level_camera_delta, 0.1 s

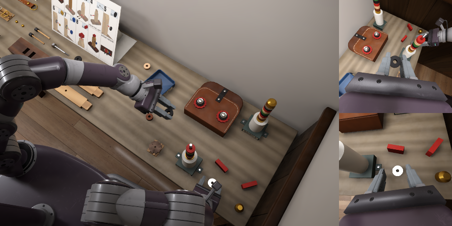R 113 1053 169, 32 73 60, 89 -1 -46, 55. L -37 855 384, 67 71 -22, -32 1 -95, 29. Base. Camera 1104, -4 91 41, 100 4 0

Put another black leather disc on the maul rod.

R500500500 L527476455500513499490 B500500500
